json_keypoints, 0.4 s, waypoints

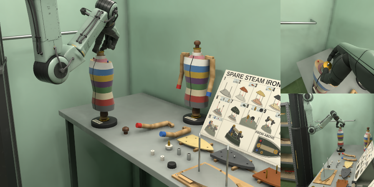R 319 336 342, -30 27 -92, 62 78 3, 16, tips 24 31 129, 23 80 131, 8 53 82, -14 49 73. Base. Camera 43 -1259 598, 27 93 -27, 96 -28 -2
{"arm": {"points": [354.5, 304.1, 451.4, 307.4, 322.3, 341.0, 330.1, 350.6, 342.0], "thumb": [23.6, 31.0, 129.0], "index": [23.5, 79.8, 131.0], "middle": [7.7, 52.9, 82.0], "ring": [-13.5, 49.4, 72.9]}, "base": [0.0, 0.0, 0.000]}

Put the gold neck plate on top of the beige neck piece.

{"arm": {"points": [354.7, 304.3, 450.6, 305.1, 319.5, 340.3, 332.2, 353.4, 341.3], "thumb": [23.1, 26.0, 129.0], "index": [22.9, 86.3, 131.0], "middle": [7.7, 52.9, 84.5], "ring": [-13.6, 48.9, 75.4]}, "base": [-0.3, 0.0, 0.000]}
